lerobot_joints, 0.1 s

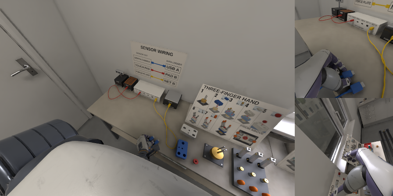R joints 11 147 17 141 -97 75 6, 430 -340 552, 86 -6 -50, -12 -99 -9, 96, tips 15 -12 123, 21 106 124, 4 106 125, -13 107 122, -28 104 102. L joints -31 13 -42 119 -62 -70 131, 312 101 15, 58 -28 -77, -44 -90 0, 7, tips 15 -30 125, 15 -62 126, 6 -43 74, -10 -40 66, -21 -39 60. Torso joints 759. Base. Head 25 50. Camera 119 33 686, 58 27 -77, 43 -90 0
{"right_j1.pos": 11.4, "right_j2.pos": 146.6, "right_j3.pos": 17.0, "right_j4.pos": 141.0, "right_j5.pos": -96.8, "right_j6.pos": 75.5, "right_j7.pos": 6.0, "right_grip.pos": 100, "right_thumb_x.pos": 14.9, "right_thumb_y.pos": -12.0, "right_thumb_z.pos": 123.1, "right_index_x.pos": 21.1, "right_index_y.pos": 105.7, "right_index_z.pos": 124.2, "right_middle_x.pos": 3.9, "right_middle_y.pos": 106.3, "right_middle_z.pos": 125.3, "right_ring_x.pos": -12.6, "right_ring_y.pos": 106.7, "right_ring_z.pos": 121.6, "right_little_x.pos": -28.1, "right_little_y.pos": 104.4, "right_little_z.pos": 102.2, "left_j1.pos": -30.8, "left_j2.pos": 12.7, "left_j3.pos": -42.0, "left_j4.pos": 119.1, "left_j5.pos": -62.0, "left_j6.pos": -70.1, "left_j7.pos": 130.5, "left_grip.pos": 8, "left_thumb_x.pos": 15.3, "left_thumb_y.pos": -30.0, "left_thumb_z.pos": 124.6, "left_index_x.pos": 15.3, "left_index_y.pos": -61.7, "left_index_z.pos": 125.9, "left_middle_x.pos": 6.5, "left_middle_y.pos": -43.2, "left_middle_z.pos": 74.3, "left_ring_x.pos": -9.6, "left_ring_y.pos": -40.4, "left_ring_z.pos": 65.8, "left_little_x.pos": -21.1, "left_little_y.pos": -38.6, "left_little_z.pos": 59.9, "t1.pos": 759.4, "forward.pos": 0.0, "left.pos": 0.0, "turn_left.pos": 0.0, "pan.pos": 25.2, "tilt.pos": 50.5}

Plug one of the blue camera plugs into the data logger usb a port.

{"right_j1.pos": 11.3, "right_j2.pos": 146.7, "right_j3.pos": 17.1, "right_j4.pos": 141.0, "right_j5.pos": -96.7, "right_j6.pos": 75.5, "right_j7.pos": 6.0, "right_grip.pos": 100, "right_thumb_x.pos": 14.9, "right_thumb_y.pos": -12.0, "right_thumb_z.pos": 123.1, "right_index_x.pos": 21.1, "right_index_y.pos": 105.6, "right_index_z.pos": 124.3, "right_middle_x.pos": 3.9, "right_middle_y.pos": 106.3, "right_middle_z.pos": 125.3, "right_ring_x.pos": -12.6, "right_ring_y.pos": 106.7, "right_ring_z.pos": 121.6, "right_little_x.pos": -28.1, "right_little_y.pos": 104.3, "right_little_z.pos": 102.2, "left_j1.pos": -30.7, "left_j2.pos": 12.7, "left_j3.pos": -42.0, "left_j4.pos": 119.1, "left_j5.pos": -62.0, "left_j6.pos": -70.1, "left_j7.pos": 130.5, "left_grip.pos": 0, "left_thumb_x.pos": 16.3, "left_thumb_y.pos": -45.5, "left_thumb_z.pos": 119.1, "left_index_x.pos": 17.8, "left_index_y.pos": -46.2, "left_index_z.pos": 119.9, "left_middle_x.pos": 6.5, "left_middle_y.pos": -43.2, "left_middle_z.pos": 72.3, "left_ring_x.pos": -9.7, "left_ring_y.pos": -41.2, "left_ring_z.pos": 65.1, "left_little_x.pos": -21.1, "left_little_y.pos": -38.6, "left_little_z.pos": 58.4, "t1.pos": 759.4, "forward.pos": 0.0, "left.pos": 0.0, "turn_left.pos": 0.0, "pan.pos": 25.3, "tilt.pos": 50.5}
